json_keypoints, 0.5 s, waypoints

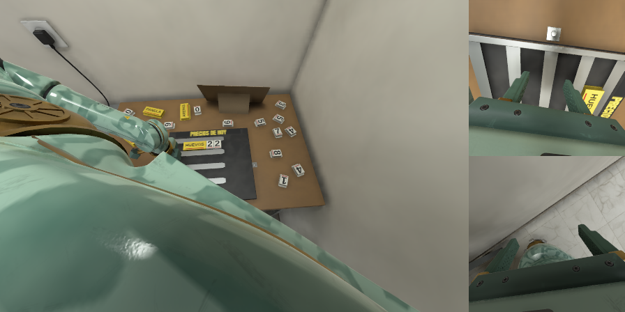R 55 -313 562, -3 -39 -92, -96 -23 13, 110. L 186 358 848, 0 -1 -100, 87 50 0, 63. Base. Head 32 63. Camera 100 34 1414, 39 24 -89, 53 -85 0
{"right": {"points": [58.5, -265.5, 672.5, 117.2, -297.4, 553.4, -8.0, -327.8, 570.9]}, "left": {"points": [186.1, 359.3, 968.3, 222.1, 379.1, 848.1, 150.3, 337.8, 848.4]}, "base": [0.0, 0.0, 0.000], "head": [0.557, 1.099]}

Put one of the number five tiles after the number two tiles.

{"right": {"points": [58.6, -265.6, 672.5, 117.2, -297.5, 553.4, -7.9, -327.9, 570.9]}, "left": {"points": [47.5, 413.4, 965.8, 85.0, 429.5, 845.6, 9.6, 395.1, 846.0]}, "base": [0.1, -0.1, -0.001]}
